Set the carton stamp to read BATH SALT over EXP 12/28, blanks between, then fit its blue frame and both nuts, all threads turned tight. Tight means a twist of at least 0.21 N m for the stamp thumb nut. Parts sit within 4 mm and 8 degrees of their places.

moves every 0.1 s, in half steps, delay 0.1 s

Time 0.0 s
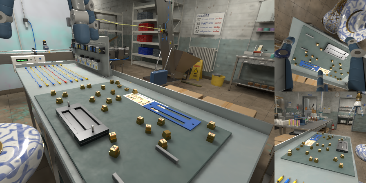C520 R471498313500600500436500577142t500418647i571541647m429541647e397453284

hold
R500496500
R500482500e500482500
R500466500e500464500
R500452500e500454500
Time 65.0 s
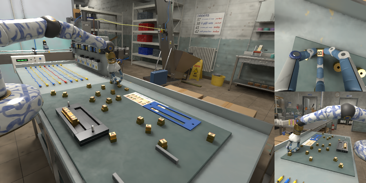C520 R465577505516595527550516415017t500482646i515509646m487507645e393492436

R496500493t500509497i489492495m508496496
Ri491492495m506497497
Rt500507497i493492496m503498498
Rt500505498i495493497m502499499
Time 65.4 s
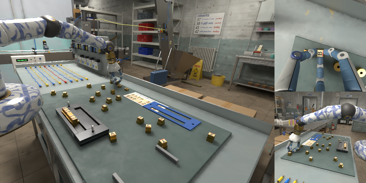C520 R465577505516595527550516415014t500484646i513510646m489506644e392492436

hold
hold
R497484494t500506497m502499499
R497466494
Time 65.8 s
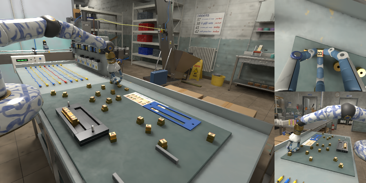C520 R465576505516595527550516415015t500483646i514509646m489507644e392492436

R496444485500504500500e514500497
R492438468500510500500
R486454442499518501500t500507497i493491495m503498498
R483478417499526501500i492491495m504498498
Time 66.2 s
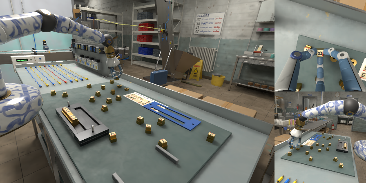C520 R464565499517595525544516412015t500483646i514509646m489507644e386483435

R479494393497534503500t500508496i491490494m505497497
R476498379497540503500
R474500372496542501500m504497498e463482495
R475500370496542501500e466488495
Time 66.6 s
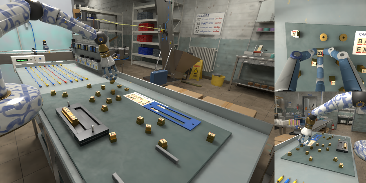C520 R461564479520596520523516404014t500483646i514509646m489506644e377474432

R474500372497542500500e470490493
R473500370497544500500e476490493
R473500370497544497500e480494495
R475500370497544497500e484494496
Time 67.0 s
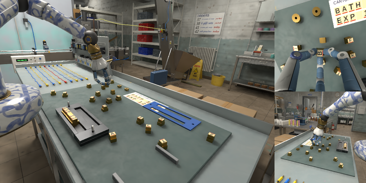C520 R455565449526596511490515402014t500483646i514509646m489506644e365465427

R474502372499542496500t500509496i492489494m504498498e489498497
R474502375500542497500e493500499
R476502384500538497500
R480506400499532496500
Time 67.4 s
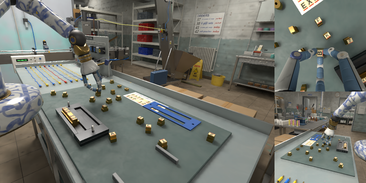C520 R451565424530595504462516409014t500483646i514508646m489506644e360460423

R486526428499522496500
R491546455500514497500e532538531
R495554476499508499500
R498546490
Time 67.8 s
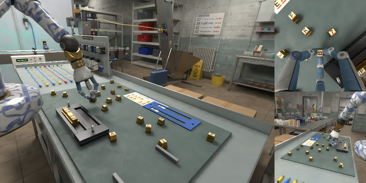C520 R449572413532595500452516414014t500483646i514508646m489506644e362463426

R497530497
R497518497t500506497i493492496m502498499
Rt500502499i498497499m501499500
R499500499t500499500i501500500m499500500
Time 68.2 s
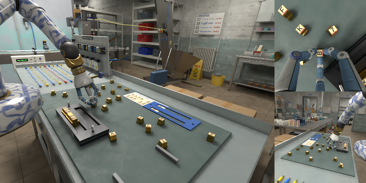C520 R449576413532595500452516414015t500482646i514508646m489506644e364466428

Rt500499500i501501500m499501500
Rt500499500i501501500m498502500
R497502497t500498500i502501500m497502500
Rt500496500i505502500m495503501
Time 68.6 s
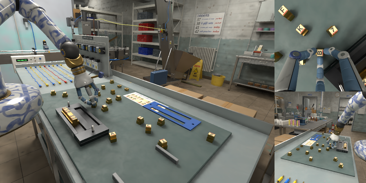C520 R449576413532595500452516414019t500480647i516510647m488507644e364466428

Rt500496500m494503502
Ri503502500m494503502
R497498497t500499500i501501500
R497484497
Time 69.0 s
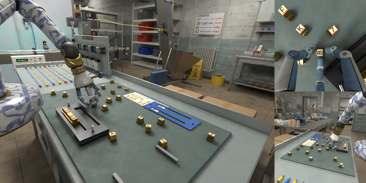C520 R449576413532595500452516414030t500476647i520512647m481511646e364466428

R497472497500498500500t500501500
R500470497497488503500
R500478497493474504500
R501488499486452506500e524506507
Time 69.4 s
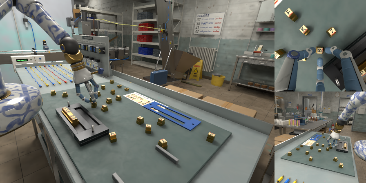C520 R449571413530595500460513409030t500477647i520512647m480511646e363461424

R501496499480430509500e534510511
R503500497475412512500
R503500497475402515500
R503500497478398514500e557500502
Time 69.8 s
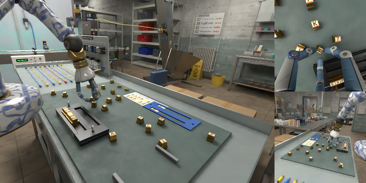C520 R449570413522597500517496402030t500477647i520512647m480511646e369458423

R503500497480398514500
R503502497482396513500
R501500499486394514500e559500499
R503500497489394514500
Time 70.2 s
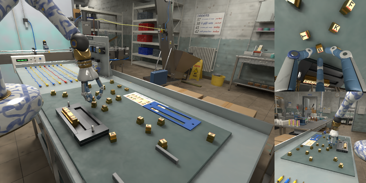C520 R450570413512599501580491440030t500477647i520512647m480511646e378454420

R503500497490394513500
R503502497493396513500
R503500500497394514500e559506493
R503500497500394514500
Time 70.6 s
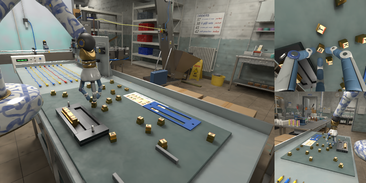C520 R450570413502600501599498512030t500477647i520512647m480511646e388450416

R503500497502396513500
R503500497503406511500e554512494
R501500499504418510500
R500500500504440507500
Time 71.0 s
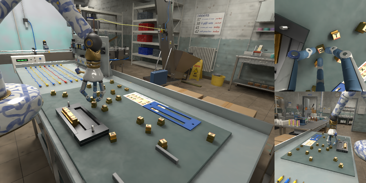C520 R451570413492600501569505573030t500477647i520512647m480511646e396448411

R500500497503464506500
R499502499501484504500
R499502499501494501500
hold
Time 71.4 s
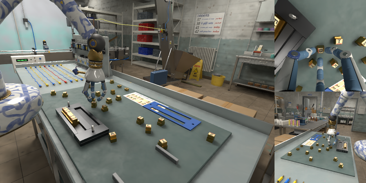C520 R451570413489599501555505583030t500477647i520512647m480511646e398448410

R497500497
hold
hold
R501508499499498499500
R503518500499494499500
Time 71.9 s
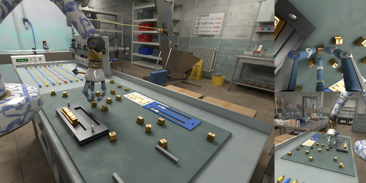C520 R451570413489599501555505583030t500477647i520512647m480511646e399448410

R501526499
R499526499t500503500i498498500m502499501
R500518497t500505500i496497500m503498501e519534524
R499510499t500505500i496497500m504498500
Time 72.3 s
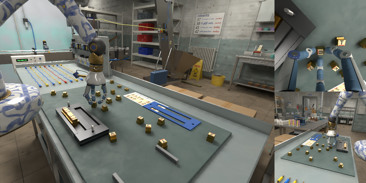C520 R452575413490599500553505585027t500479647i519511647m481511647e401451412

Rt500505500i495498500m505497500
R497502497t500501500i497499500m503499500
R499502499t500503499i495497498m504498498
Rt500506497i491494495m507496496
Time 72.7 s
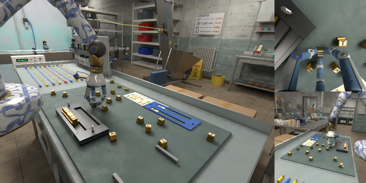C520 R452576413490599500553505585020t500482647i517510647m485508647e401451412

Rt500508496i489493494m509495495
Ri489493494
R497492497t500508496i487492493
R497476497t500505498i490493495m503498498
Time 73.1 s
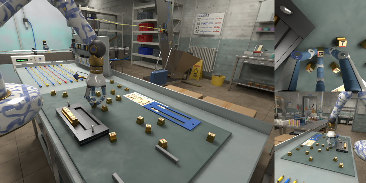C520 R452576413490599500553505585016t500484646i516510647m489507645e401451412

R496456493500506500500i492494496
R490436485500514500500i493494496
R477438469500534500500t500506498i493493496m505498498
R462460450500560497500t500507497i492492495m506497497e473482491
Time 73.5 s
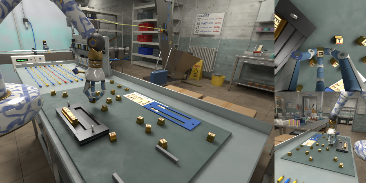C520 R451566412490599501559505581015t500484646i515509646m489506645e395443406

R454488433500578497500t500508497i491492495m507496497e480492497
R449506429500584500500i490491494
R457512438500572500500
R470512457499550501500
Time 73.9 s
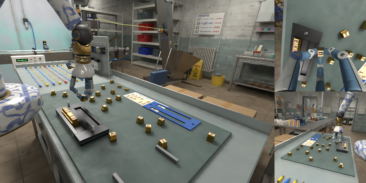C520 R443563400492600506589504545015t500484646i515509646m489506645e390439402

R483508475499528501500t500509496
hold
R496500496500502500500
hold
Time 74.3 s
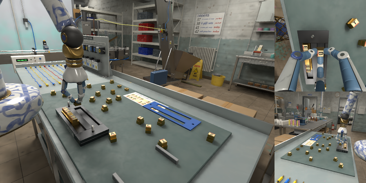C520 R439565394493600507598505521014t500484646i515509646m490506645e390438400

hold
R500506500504500501500
R500512503510500501500
R499520501
